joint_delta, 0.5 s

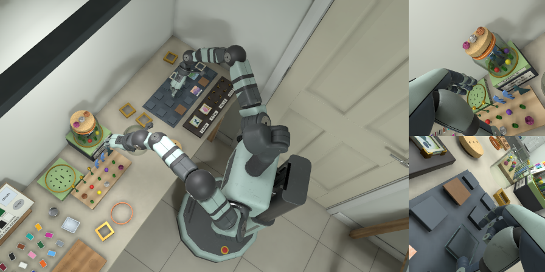R joints 128 48 -11 81 -24 -50 -100, 456 -413 32, -1 0 -100, 30 95 0, 36, tips 13 6 94, 13 72 95, 5 37 62, -8 34 55. L joints 152 -5 32 93 29 -23 7, 561 37 267, 0 0 -100, -100 0 0, 81, tips 13 10 103, 18 -89 104, 3 -89 105, -11 -90 102. Torso joints 702. Base. Camera 278 449 1526, -1 -41 -91, -95 -28 14

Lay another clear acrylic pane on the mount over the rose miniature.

R458506519484492512494501i500500500m500500500r500500500
